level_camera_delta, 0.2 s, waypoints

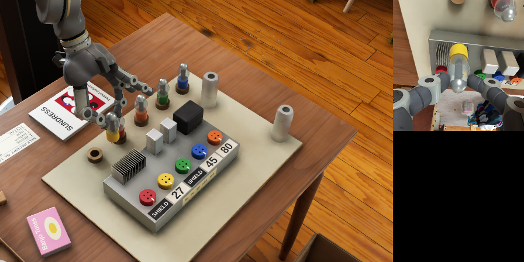R -135 923 839, 35 90 -25, 58 0 81, 21, tips 0 -23 175, 30 107 170, 0 21 177, -30 107 171. Camera 1131, 5 75 65, 100 -7 0

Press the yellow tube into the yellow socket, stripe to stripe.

R515491491499519501486t500527488i500496503m500460478r500502499
